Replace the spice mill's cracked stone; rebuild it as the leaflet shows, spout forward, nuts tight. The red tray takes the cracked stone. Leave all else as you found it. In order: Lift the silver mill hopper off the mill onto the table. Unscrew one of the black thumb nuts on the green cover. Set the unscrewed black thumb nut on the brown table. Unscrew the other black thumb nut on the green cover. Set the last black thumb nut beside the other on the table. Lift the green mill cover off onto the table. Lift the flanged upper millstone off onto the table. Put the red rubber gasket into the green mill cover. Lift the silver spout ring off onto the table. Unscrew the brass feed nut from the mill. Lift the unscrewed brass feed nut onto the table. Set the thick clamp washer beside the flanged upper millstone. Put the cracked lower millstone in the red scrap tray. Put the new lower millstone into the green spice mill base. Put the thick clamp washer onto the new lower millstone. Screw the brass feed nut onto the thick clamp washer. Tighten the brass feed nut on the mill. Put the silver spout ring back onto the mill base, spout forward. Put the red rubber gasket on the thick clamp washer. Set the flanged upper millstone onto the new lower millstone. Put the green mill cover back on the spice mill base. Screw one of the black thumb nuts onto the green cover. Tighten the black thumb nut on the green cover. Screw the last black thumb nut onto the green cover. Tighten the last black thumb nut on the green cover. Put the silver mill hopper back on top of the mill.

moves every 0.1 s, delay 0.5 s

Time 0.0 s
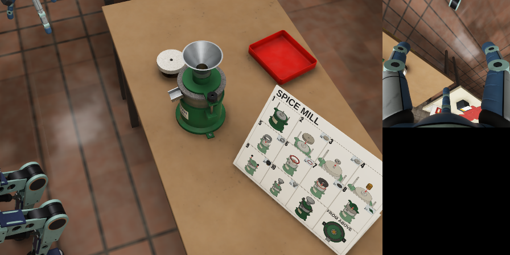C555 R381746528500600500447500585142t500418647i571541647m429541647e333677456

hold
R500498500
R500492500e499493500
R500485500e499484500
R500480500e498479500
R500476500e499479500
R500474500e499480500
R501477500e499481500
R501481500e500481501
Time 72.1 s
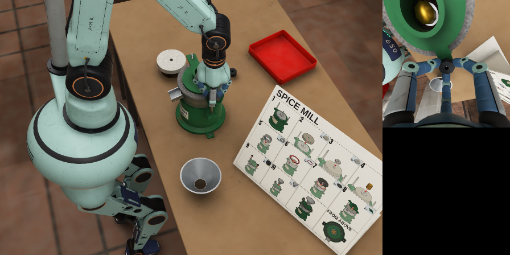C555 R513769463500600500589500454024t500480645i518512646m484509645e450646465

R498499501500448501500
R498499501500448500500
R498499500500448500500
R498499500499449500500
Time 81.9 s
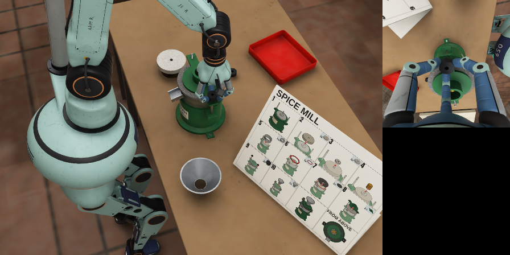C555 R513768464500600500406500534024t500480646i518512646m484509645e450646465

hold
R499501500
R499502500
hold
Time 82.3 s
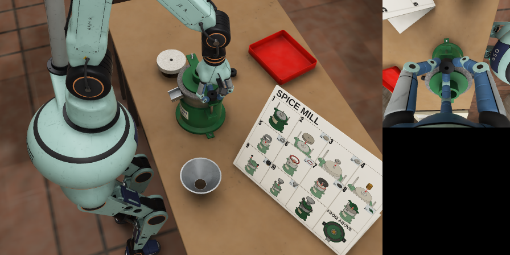C555 R513768464501600500404501529024t500479646i519512646m485509645e449646465

hold
R499500499
hold
R500500500500500500500
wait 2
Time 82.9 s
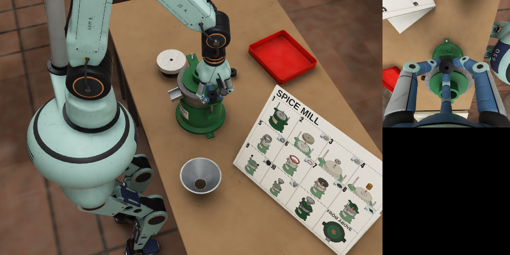C555 R513768464501600500404501529024t500479646i519511646m485509645e450646465

hold
R499500499500502500500t500518491i479485487m519492490
Rt500508497i491493496m508497497
R499500499500502501500t500499500i501500500m499500500
R499500499500505501500t500497500i502501500m498501500
R499500499500519500500t500496500i504502500m497503500
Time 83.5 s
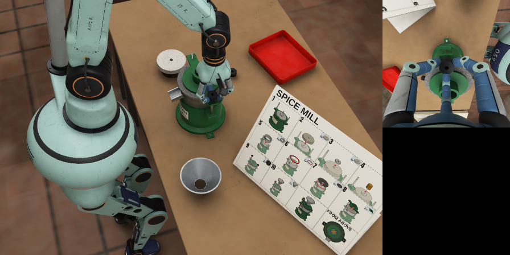C555 R513768464501600500404501529024t500480646i519511646m485509645e450646465

R500500500500535500500
R500500500500543500500i501500500
R501500499500545500500t500498500m498501500
R501500499500545500500i501500500m497501500
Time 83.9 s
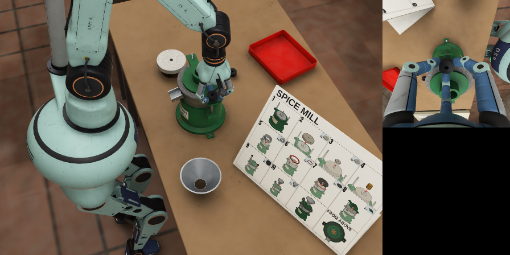C555 R513768464500600500405500532027t500477647i520512646m483509645e450646465

R501500500500546500500m497501501
R500500500500546500500
R500500499500545500500m498501501
R500500499500546500500
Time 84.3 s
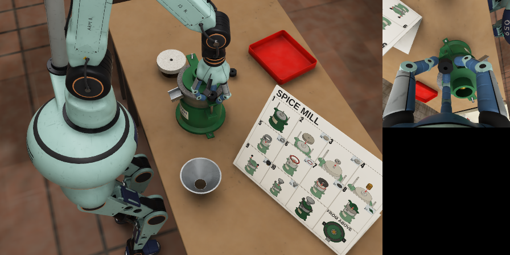C555 R513768464500600500434500575034t500474647i523514646m481512645e450646465

R500500499500542500500
R500500500500527500500
hold
hold
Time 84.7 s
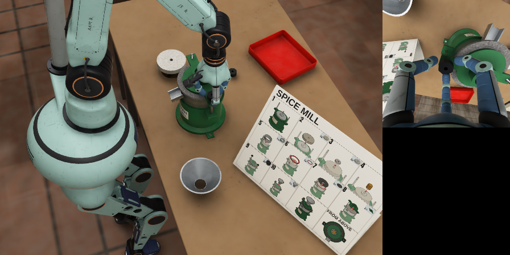C555 R513768464500600500498500600037t500473647i523514646m478513646e450646465

hold
R500500500501499500500t500506499i492495500m504498500
R500500500501498500500
R500500500500498500500t500505500i496498500m504498500
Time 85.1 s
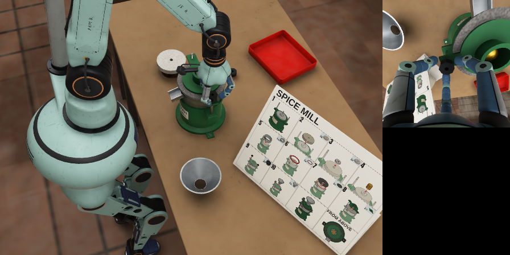C555 R513768463500600499546500589038t500473647i524514646m477513646e450646465

Rt500504500i501500500m504497500
R500500500500498500500t500499500i498499499m501499499
R500500500500495500500t500507497i488493495m511494495
R500500500500482500500t500514493i479488489m518490490
R500500500500467500500t500515493m518490490
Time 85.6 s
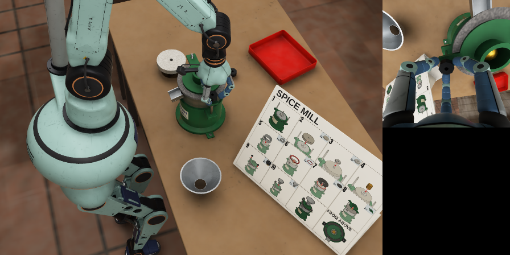C555 R513768463500600500545500589030t500477646i519511647m479512647e450646465

R500500500500459500500t500515493i480489488m519490489
R500500501500455500500t500516492i477487486m521489488
R500500501500454500500t500518491i475486484m523488486
R500500500500454500500t500519490i474485483m524487485
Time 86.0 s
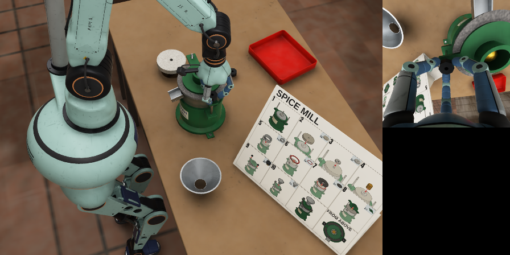C555 R513768463500600500541500591027t500478646i518510646m481511646e450646465

R500500500500455500500
R500500501500454499500
R499500501500454499500
R499499501500458500500
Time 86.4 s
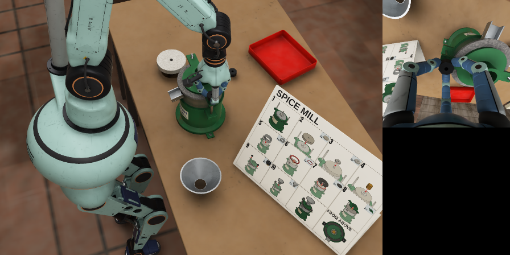C555 R513768464500600500484500599025t500480646i517510646m482510645e450646465

R499499501500473500500
R499498501m524488486
hold
hold
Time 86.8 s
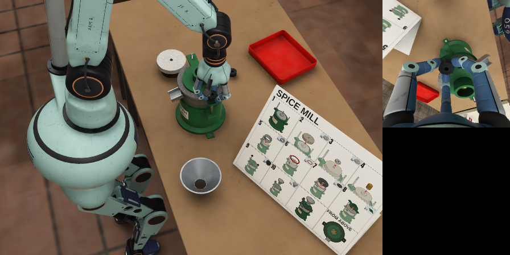C555 R513768464500600500424500565024t500480645i517510646m482510645e450646465

hold
R499490500t500516492i477487486m520490489
R500480501t500514494i479489489m518492491
R504474507500503500500t500513495i481490490m516493493
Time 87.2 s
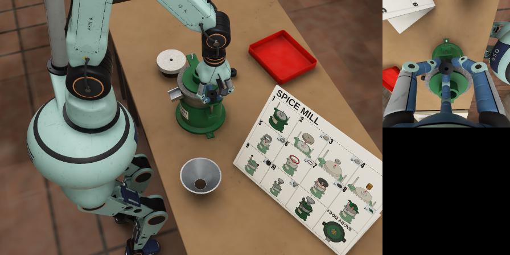C555 R513768464500600500404500529024t500480645i518509646m482510645e449646465

R510476514500506500500t500512495i482490491m515493493
R521484525500511501500t500511495i483491491m514494493
R529494536500516501500t500510495i484491491
R532505540500517500500i484491492m514494494
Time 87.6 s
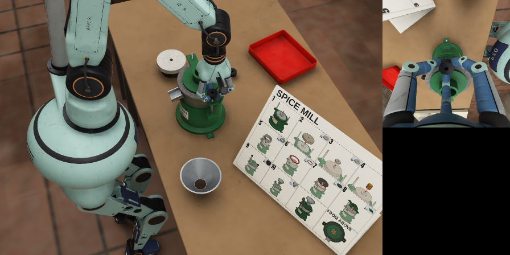C555 R513765464500600500404500529024t500480645i518509646m482510645e448645465

R532511541500517500500t500510496i485491492m513494494
R531517539501517500500t500509496i485492492m513495494
R530521538501517499500
R528526536501516499500
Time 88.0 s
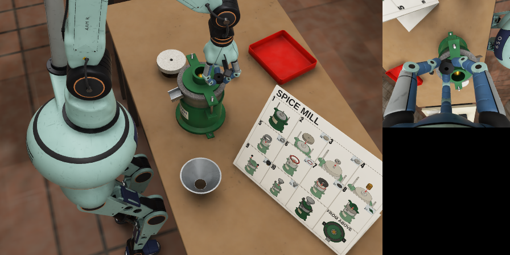C555 R519756472500600500409500541025t500480646i518510646m482510646e446645465

R526531534501515499500
R524536531501513499500
R522540528501512500500m512495494
R519543523501510499500
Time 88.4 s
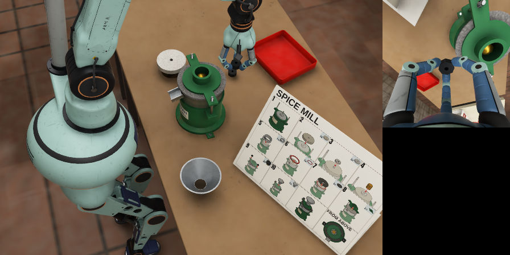C555 R534762490499600499423500563025t500480646i518510646m482511646e462650470

R516546519501508499500
R512549514501507499500
R508550510500505499500
R505548506
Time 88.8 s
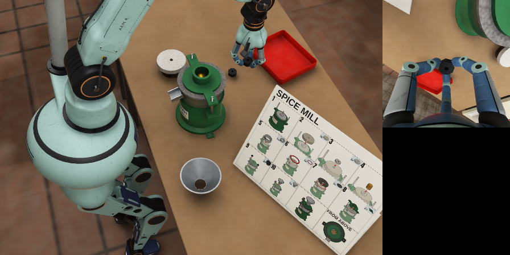C555 R545776504499600499438500579025t500480646i518510646m482511646e478659479

R502542502501501499500
R501531500
R500520499
R500513499
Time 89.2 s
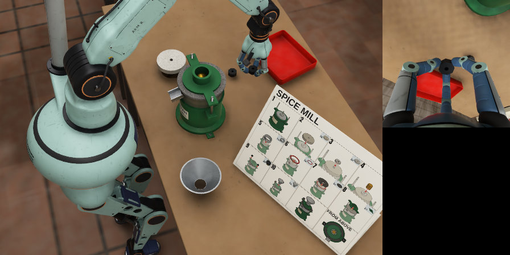C555 R551797512499600500448500585025t500480646i518510646m482511646e492673487

R499510500
hold
hold
hold
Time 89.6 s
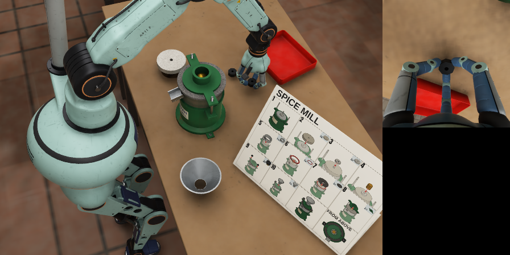C555 R553813513500600500450500586025t500480646i518510646m482511646e500684491

Rt500507497i489494495m509496497
Rt500502499i496498499m503499499
Rt500499500i501500500m499501500
R500502500t500497500i503502500m497502500
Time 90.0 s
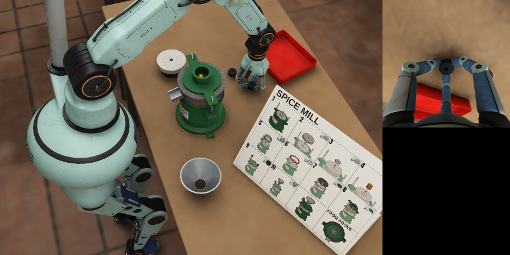C555 R552816513500600500449500586025t500480645i518510646m482511646e502686491

Rt500495500i504503500m496503500
Rt500493500i506504500m494503500
Rm496502500
Rt500498501i503502500
Rm499500501
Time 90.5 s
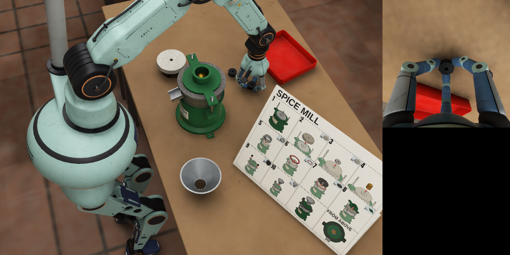C555 R552816513500600500449500586028t500478646i519510646m481511646e502686491

hold
hold
Rt500499500
hold
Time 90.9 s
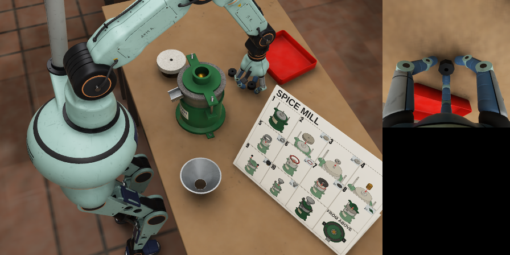C555 R552816513500600500449500586041t500471646i525514646m476514646e502686491

R500498500t500494500i505503500m495503500
R500490500t500483500i515509500m485509500
R500481500t500483500
R500472499
R499465499t500496500
R496457498500502501500i502501500
R493451496499503501500m499501500
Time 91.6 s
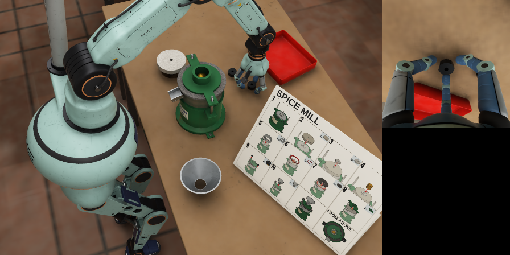C555 R552815513500600500449500586048t500468647i528516646m472516647e502686491

R490448493499505500500
R486449491500507500500
R480452488500509501500
R476454485500511501500
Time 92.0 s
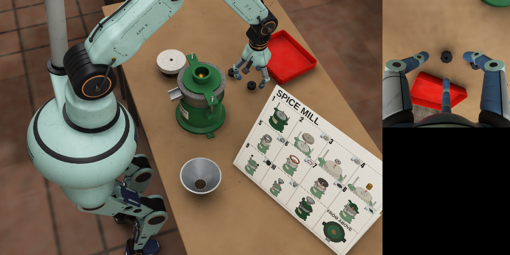C555 R552802513500600500450500587076t500453647i540523646m460523647e497679489

R472459482500514501500
R467463479500516501500
R463469477499517501500
R462474476499518501500
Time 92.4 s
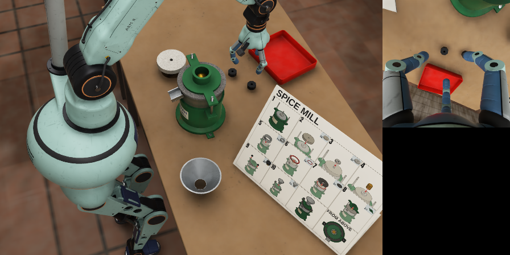C555 R546779510501600500458500591077t500453647i540523646m460523647e485665484

R461481476500518501500
R461487476500518501500
R462494476500518501500
R465500478500517501500
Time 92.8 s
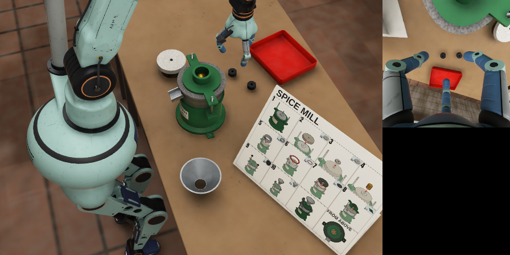C555 R533762501501600500478500598077t500453647i540523646m460523647e468653475

R476505485499512501500
R486508491499507501500
R495507497
hold
